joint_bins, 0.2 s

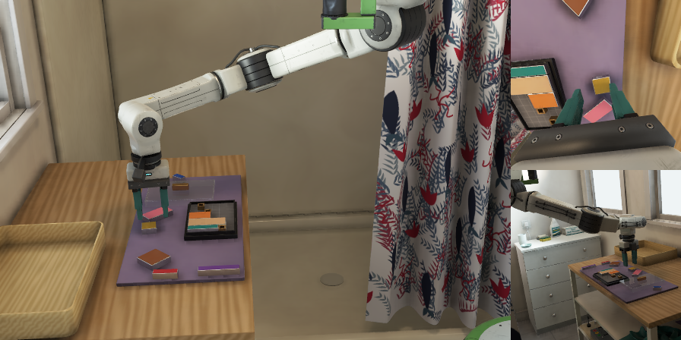R joints 32 67 -90 68 -111 82 -68, 874 75 59, -1 0 -100, 96 28 -1, 49. Torso joints 534. Base. Camera 380 1523 792, 15 -91 -39, -99 -15 -4

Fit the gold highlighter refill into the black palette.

123 128 129 119 128 125 123 133 128 128 128 128
